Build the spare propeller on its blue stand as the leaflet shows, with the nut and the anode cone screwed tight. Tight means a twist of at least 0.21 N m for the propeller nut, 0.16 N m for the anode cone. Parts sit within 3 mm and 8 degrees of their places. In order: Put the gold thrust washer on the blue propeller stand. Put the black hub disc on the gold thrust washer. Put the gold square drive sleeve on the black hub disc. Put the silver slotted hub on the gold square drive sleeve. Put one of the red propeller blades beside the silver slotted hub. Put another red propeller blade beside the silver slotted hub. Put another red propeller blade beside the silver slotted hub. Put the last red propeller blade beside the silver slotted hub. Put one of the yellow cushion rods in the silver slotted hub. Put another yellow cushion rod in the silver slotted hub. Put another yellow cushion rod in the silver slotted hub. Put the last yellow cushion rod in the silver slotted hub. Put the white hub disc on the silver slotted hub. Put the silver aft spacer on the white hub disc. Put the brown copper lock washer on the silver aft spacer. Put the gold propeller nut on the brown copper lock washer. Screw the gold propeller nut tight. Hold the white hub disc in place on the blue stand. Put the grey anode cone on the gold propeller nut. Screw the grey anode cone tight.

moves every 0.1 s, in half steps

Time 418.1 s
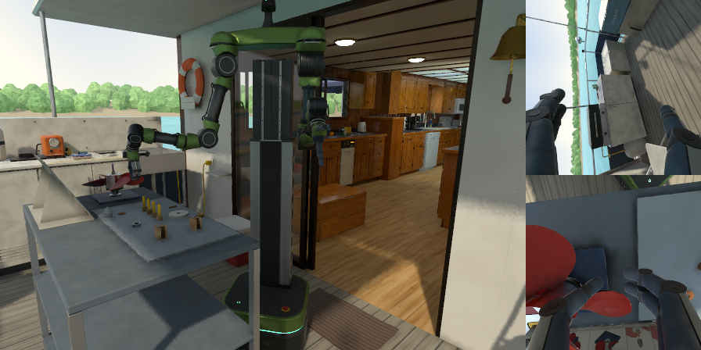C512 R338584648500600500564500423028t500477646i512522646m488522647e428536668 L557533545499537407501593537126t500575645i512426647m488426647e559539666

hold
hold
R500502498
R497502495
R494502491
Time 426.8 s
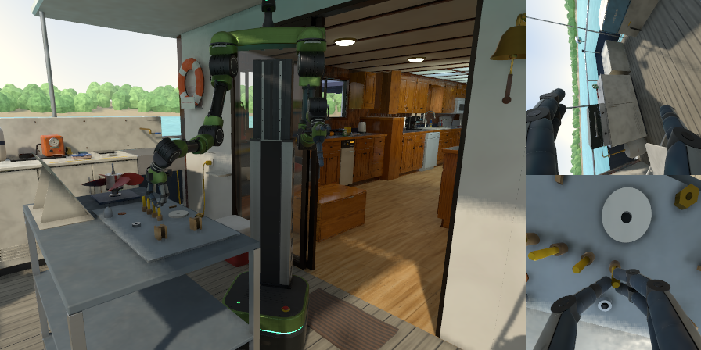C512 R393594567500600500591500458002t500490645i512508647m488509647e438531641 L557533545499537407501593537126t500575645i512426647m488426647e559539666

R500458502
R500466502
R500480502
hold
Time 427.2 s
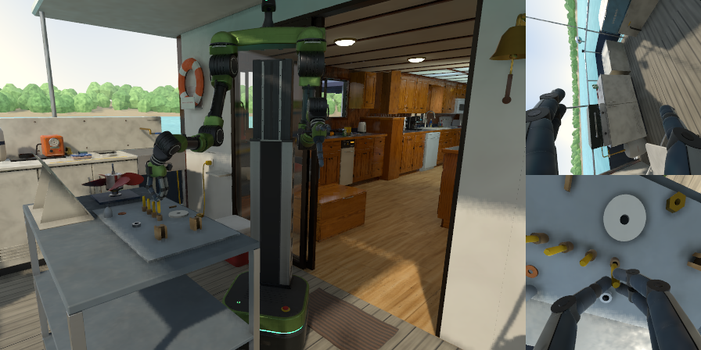C512 R393588567500600500591500458002t500490645i512508647m488509647e438531641 L557533545499537407501593537126t500575645i512426647m488426647e559539666

hold
hold
hold
R499486504500502500500
R494468510
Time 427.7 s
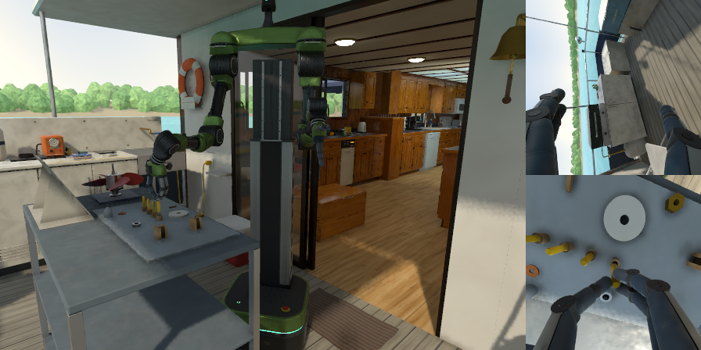C512 R393587567500600500591500458002t500490645i512508647m488509647e438531641 L557533545499537407501593537126t500575645i512426647m488426647e559539666

R478440528500506500500
R458422552500510500500
R434416581500518500500
R418424601500522498500
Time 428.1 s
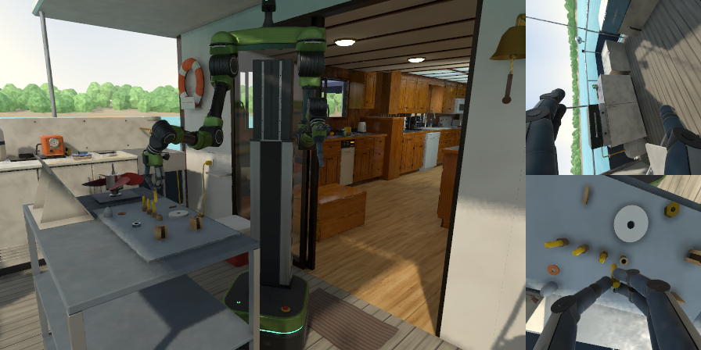C512 R387576573500600500588500453002t500490645i512508647m488509647e437532644 L557533545499537407501593537126t500575645i512426647m488426647e559539666

R408436616500526498500
R403448622500526498500
R400458625500528500500
R398466627500530500500
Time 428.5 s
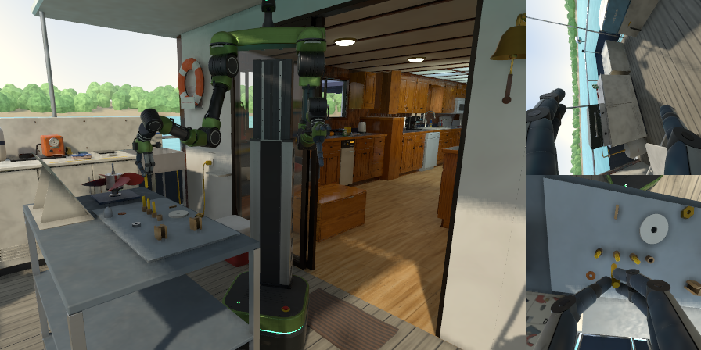C512 R371566592501600499581498441002t500490645i512508647m488509647e432534651 L557533545499537407501593537126t500575645i512426647m488426647e559539666

R399474629500530500500
R397478629500530500500
R396482627500530500500
R394484628500530502500
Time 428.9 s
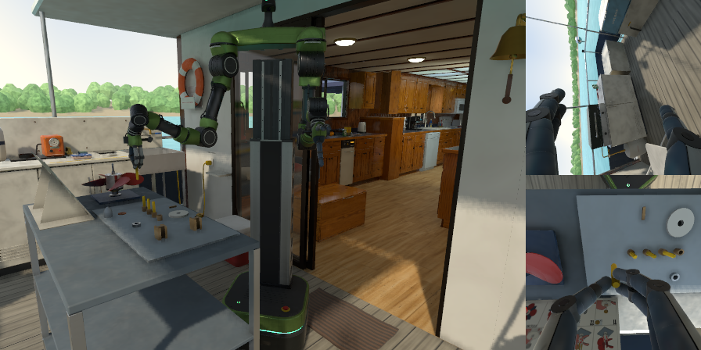C512 R356562610501600498571497429002t500490645i512508647m488509647e426534655 L557533545499537407501593537126t500575645i512426647m488426647e559539666

R396490627500530502500
R397492629500528502500
R397496629500528500500
R395498630500526500500
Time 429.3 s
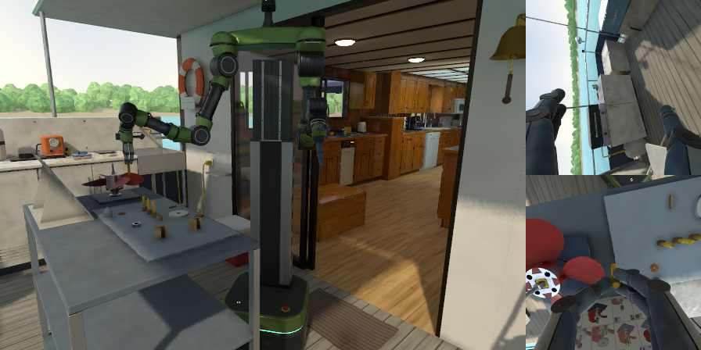C512 R336560633501600497557497418002t500490645i512508647m488509647e418532659 L557533545499537407501593537126t500575645i512426647m488426647e559539666

R398504627500524500500
R402508620500520502500
R417512606500518502500
R433514585500514502500
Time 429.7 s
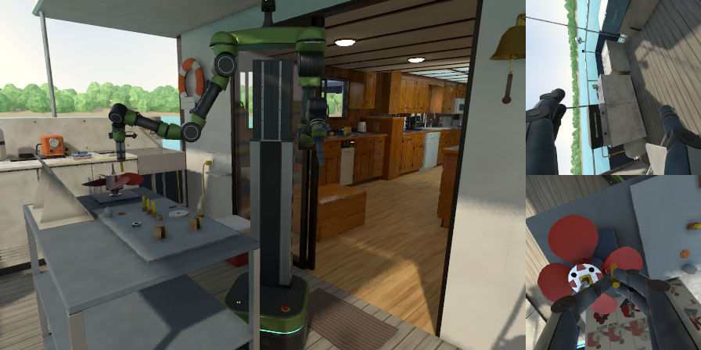C512 R320561653501600497546496411002t500490645i512508647m488509647e407528664 L557533545499537407501593537126t500575645i512426647m488426647e559539666

R453516559
R472516538500506502500
R486514520
hold
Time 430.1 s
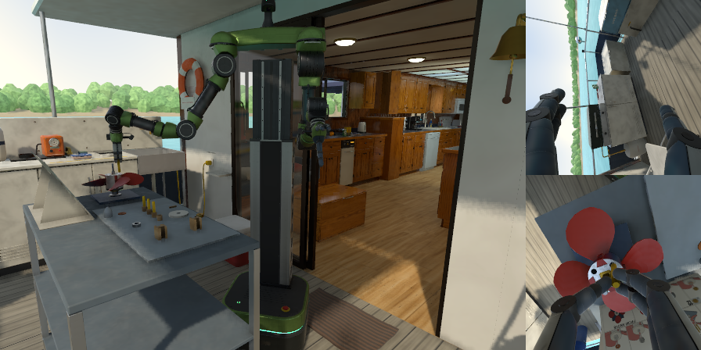C512 R313564661501600497542497409002t500490645i512508647m488509647e403525666 L557533545499537407501593537126t500575645i512426647m488426647e559539666

hold
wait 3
R502500500
R504500499
hold
